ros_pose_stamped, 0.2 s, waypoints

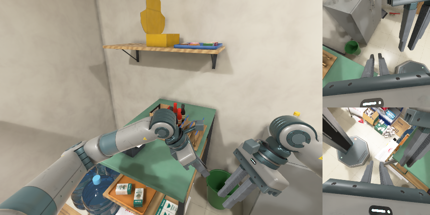R 464 -66 1044, -18 41 -90, 91 41 0, 22. L 552 2 1040, 24 -53 -81, -91 -41 1, 15. Base. Head 18 26. Camera 142 29 1485, 85 28 -45, 32 -95 0
right_pose: {position: {x: 0.4642, y: -0.0659, z: 1.0436}, orientation: {x: -0.528, y: -0.818, z: -0.124, w: 0.192}}
right_gripper: {position: 0.0221}
left_pose: {position: {x: 0.5525, y: 0.0019, z: 1.0397}, orientation: {x: 0.801, y: -0.515, z: 0.255, w: 0.167}}
left_gripper: {position: 0.0152}
base: {forward: 0.0000, left: 0.0000, turn_left: 0.000}
head: {pan: 0.322, tilt: 0.459}

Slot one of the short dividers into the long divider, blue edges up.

right_pose: {position: {x: 0.4643, y: -0.0657, z: 1.0436}, orientation: {x: -0.528, y: -0.818, z: -0.124, w: 0.192}}
left_pose: {position: {x: 0.5527, y: 0.0021, z: 1.0396}, orientation: {x: 0.802, y: -0.513, z: 0.257, w: 0.168}}
base: {forward: 0.0333, left: -0.0444, turn_left: 0.072}
